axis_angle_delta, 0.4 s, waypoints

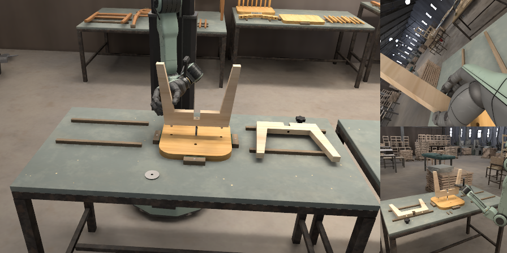R 611 74 161, 98 18 -11, 15 -95 -27, 36, tips 20 27 149, 27 81 150, 5 85 150, -16 87 146. Base. Camera 1842 265 753, -87 -7 -49, -9 100 2

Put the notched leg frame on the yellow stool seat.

position: 0.0 0.0 -2.9; rotation: 1.00 0.00 0.00 0.8; gripper: 2.1; thumb: 0.8 3.2 -1.1; index: -0.1 -1.7 -0.5; middle: 0.1 -0.9 -0.3; ring: 0.0 -0.5 -0.1
